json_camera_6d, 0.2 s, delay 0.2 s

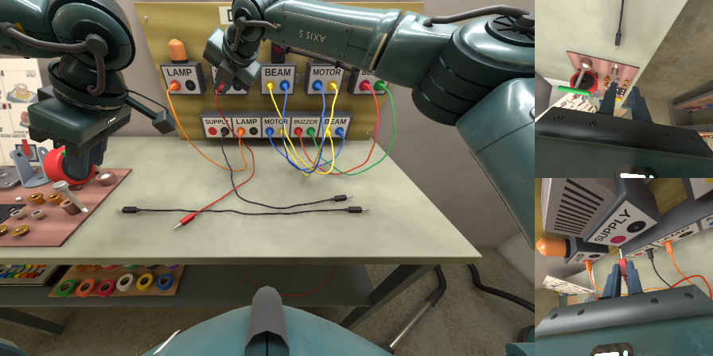R -120 -237 471, -49 12 86, 79 48 38, 11. L -297 -24 298, -57 63 53, 0 64 -77, 24. Base. Head 0 40. Camera 334, 0 -77 -64
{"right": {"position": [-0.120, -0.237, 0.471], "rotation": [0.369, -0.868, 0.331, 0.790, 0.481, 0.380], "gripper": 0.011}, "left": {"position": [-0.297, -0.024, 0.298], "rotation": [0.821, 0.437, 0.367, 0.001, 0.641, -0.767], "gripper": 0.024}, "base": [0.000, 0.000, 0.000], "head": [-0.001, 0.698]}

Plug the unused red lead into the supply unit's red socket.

{"right": {"position": [-0.123, -0.239, 0.478], "rotation": [0.365, -0.869, 0.335, 0.786, 0.480, 0.389], "gripper": 0.000}, "left": {"position": [-0.297, -0.024, 0.298], "rotation": [0.821, 0.437, 0.367, 0.001, 0.641, -0.767], "gripper": 0.024}, "base": [0.000, 0.000, 0.000], "head": [-0.003, 0.697]}
